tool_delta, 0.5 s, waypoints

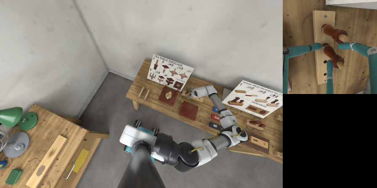R 530 1114 431, 20 93 31, 76 -34 55, 44, tips 0 -28 200, 24 14 200, -25 14 200. Base. Camera 1982, -1 93 36, 100 1 0

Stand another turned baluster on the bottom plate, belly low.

R499499504500500500491t500505500i495497500m504497500 B500500500
